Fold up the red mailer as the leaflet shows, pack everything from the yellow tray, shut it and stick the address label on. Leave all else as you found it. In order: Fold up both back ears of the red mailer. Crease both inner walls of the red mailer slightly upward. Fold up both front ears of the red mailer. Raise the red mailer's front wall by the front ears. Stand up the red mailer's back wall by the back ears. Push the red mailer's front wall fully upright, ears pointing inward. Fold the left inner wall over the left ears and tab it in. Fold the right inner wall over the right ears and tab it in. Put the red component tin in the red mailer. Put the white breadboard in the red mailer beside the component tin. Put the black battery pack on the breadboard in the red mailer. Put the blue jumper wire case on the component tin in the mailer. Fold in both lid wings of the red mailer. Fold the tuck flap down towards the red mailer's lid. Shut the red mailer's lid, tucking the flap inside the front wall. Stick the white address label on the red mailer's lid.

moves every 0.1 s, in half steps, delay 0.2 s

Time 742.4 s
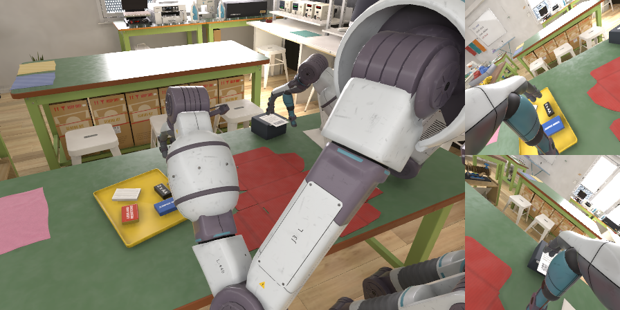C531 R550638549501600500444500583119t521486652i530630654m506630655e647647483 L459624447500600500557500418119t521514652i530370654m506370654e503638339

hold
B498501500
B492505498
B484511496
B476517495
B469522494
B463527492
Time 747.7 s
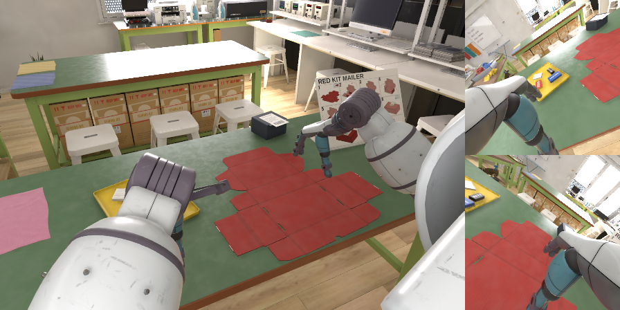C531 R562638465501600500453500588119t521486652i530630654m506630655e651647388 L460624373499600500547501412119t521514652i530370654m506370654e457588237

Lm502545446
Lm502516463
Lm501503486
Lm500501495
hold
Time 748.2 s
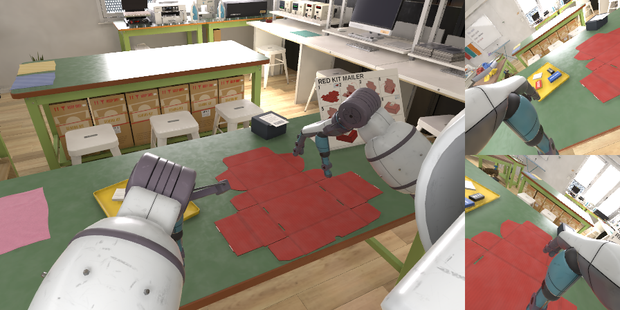C531 R562638465501600500453500588119t521486652i530630654m506630655e651647388 L460624373499600500547501412084t521514652i522374654m508445597e457588237

Ri499500500m500497500 Lm500500499
Ri497500500m500476497
Ri494500500m501442479
Ri493500499m502433450
Rm502455446
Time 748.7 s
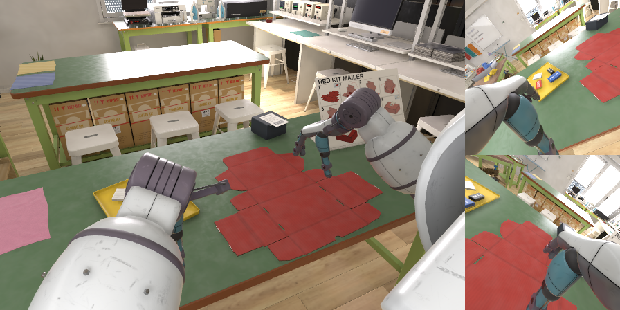C531 R562638465501600500453500588114t521486652i528629653m506613653e651647388 L460624373499600500547501412083t521514652i522374654m508446593e457588237

Rm502484463
Rm501497486
Rm500499495
Ri499499500 Lt500499500i499501500
R507504509501490503500t500504501i499495500m500500499 L509508521501508498500t500496501i500505500
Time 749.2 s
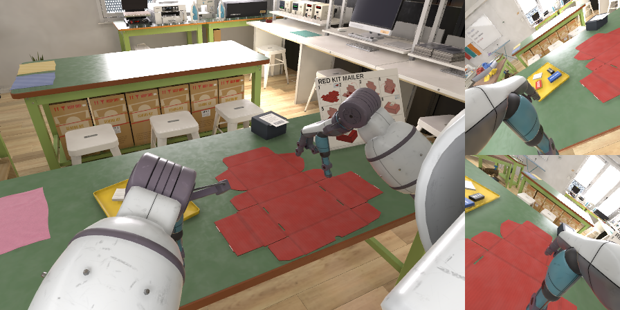C531 R562638465501600500453500588083t521486652i522626654m508555594e651647388 L460624373499600500547501412083t521514652i522374654m508446593e457588237

R515510521502476505500t500507501i500493500 L523518550504522500500t500493501i500507500
R522514532502468505500t500510501i500493499 L533524569507532498500t500491501i500507499
R523514535502466505500t500510500i500494498 L535524574507534498500t500490501i500506499
R524512533502466507500t500510500i500493499 L534524573507534498500t500490500i500507499
R524512531503466508500t500510500i500492500 L534526571507534498500t500489500i500508500
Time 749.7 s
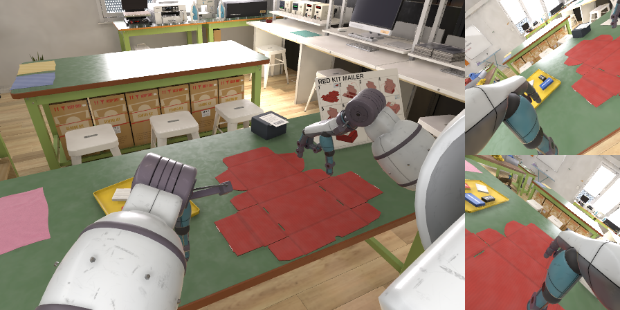C531 R564640469498600501439498579068t522495653i521614655m508554593e657646390 L465628384500600503532503405069t522505653i522386655m508446593e456592243

R524514531503468508500t500511500i500490496 L532526571508534497500t500489500i500510496
R524514533503468508500t500510498i501490490 L534526571508534497500t500491498i501510490
R522514532501466509500t500510492i502490485 L534524573510534497500t501491492i502510485
R524512533501466509500t502511484i502493487 L534524573509534499500t502490485i503509485
R524512533503466508500t502510483 L532526573507534498500t502490482i501503492
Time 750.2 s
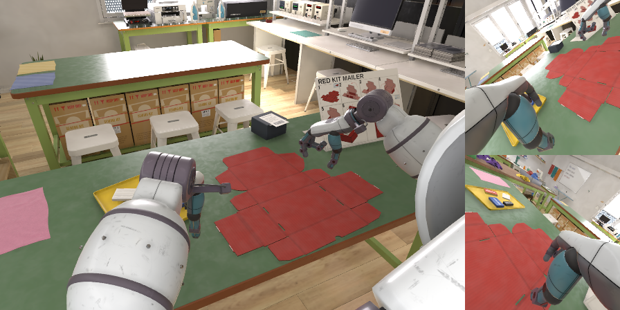C531 R570643477492600503418492557044t522512652i522598647m508554593e669641395 L473635403503600508501508400044t522488652i523402647m508446593e456603260

R524514533503466508500t501504490i501498496 L532526573507534498500t501495490i501502496
R524514533502466507500t500501498i500500499 L532524571508532497500t500498497i500500499
R524512533502468507500t500503500i500497499m500500499 L532524571508532497500t499497501i500503499m500500499
R522512532502468507500t500501498i500499499m500500501 L532524573507534498500t500499498i500501500m500500501
R522512532503466508500t500501500i500498499m500500499 L532524573509534499500t500499500i500502499m500500499
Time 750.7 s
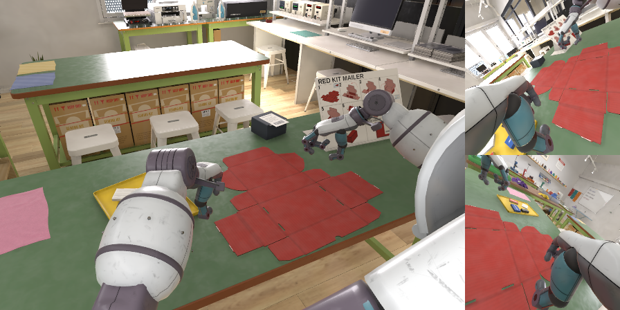C531 R575646486486599501405486529030t524523636i524592636m508554593e677635401 L482641422507599512471514405030t524477636i525408635m508446593e458611279

R522512532504466506500t500500498i500501499m500500501 L532524573509532499500t501500498i500499500m500500501
R520514531502468505500i500501500 L532526571507532498500
R520512531502468505500 L531524568507532498500
R519510529502470507500 L528522565507530498500t500500499
R514508520500478504500 L520516547504520500500
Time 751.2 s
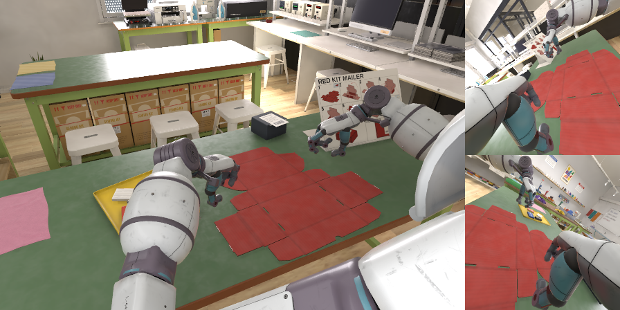C531 R581650494480598499402480499028t524525633i525592635m508554593e677629409 L491648442513598515444520420028t524475634i525409635m508446593e463616302

R506504511500488500500 L511506526502510501500
R503500503 L503502508500504500500
R501498498500500500500
R501500498
hold
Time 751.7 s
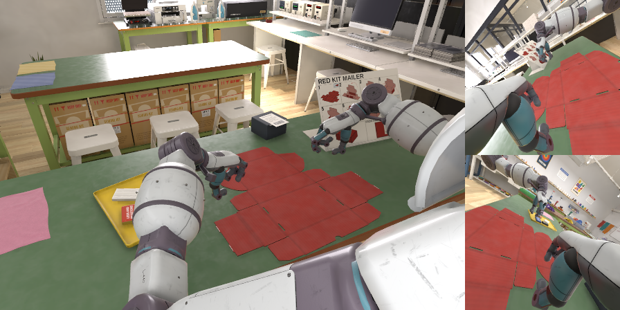C531 R583651498478598496404478485028t524525633i525592635m508554593e675625415 L494651451515598516434522429028t524475633i525409635m508446593e468618315

hold
hold
R499532502500502500500 L501530513
R499564504 L504558527
R497580503500502500500 L507568531500498500500
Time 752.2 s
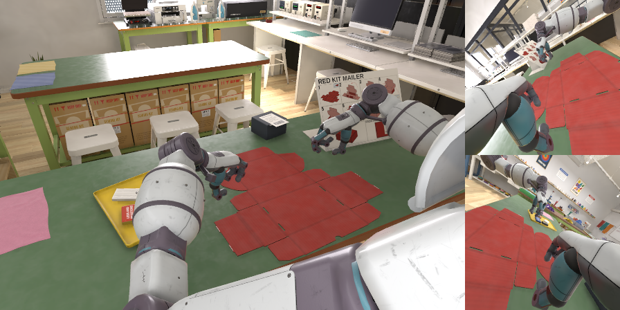C531 R583651498478597496404478485028t524525633i525592635m508554593e675625415 L494651451515597516434522429028t524475633i525409635m508446593e468618315

R496566505 L505558526
R494554498501502498500 L505550515
R493542495 L508540507
R495524496 L505522504
L502510501
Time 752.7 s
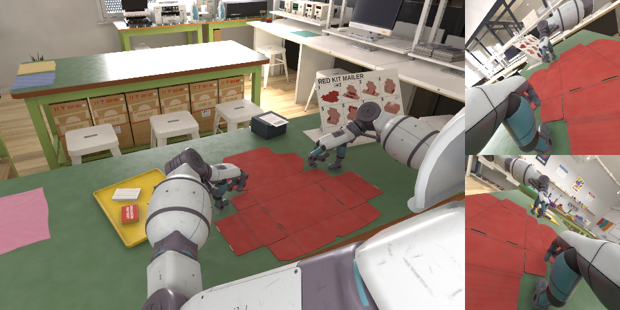C531 R582669498478598496403478487028t524525633i525592635m508554593e672629412 L496667457516597516434522428028t524475633i525409635m508446593e474622320

Rt501500501
R499508497499500502500
Rt501499501
Rt501499501
L499504502
L499508502
Rt502499502 L500510500
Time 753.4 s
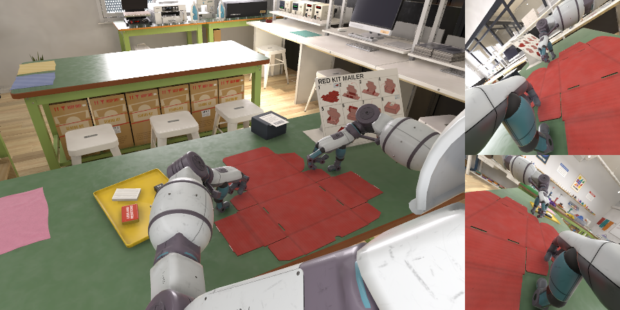C531 R582670498479598497403479487027t523525633i525592635m508554593e672629411 L497669457515598516434522428028t524475633i525409635m508446593e475623321

R498510499 L500510500t499500501
R498510499t502498502
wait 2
R490510494t502498501 L509508506
R481508488 L517506511t500502502
R475508486 L523506513
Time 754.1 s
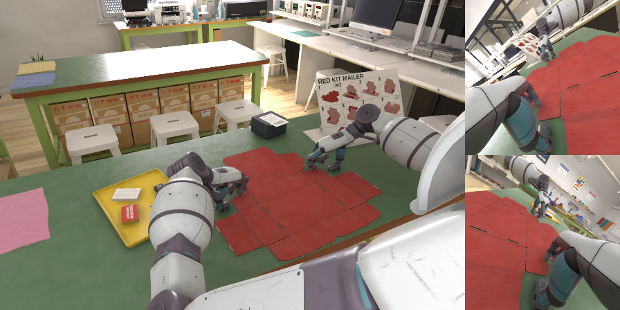C531 R582670498479598497403479487027t524525633i525592635m508554593e672629411 L496669457514598516434521428027t524474633i525409635m508446593e475623321

R477504489 L523502513
R482490491 L518488509
R484472492 L518472509
R482460491 L520460510t502497498
R477454487t502504498 L523454511
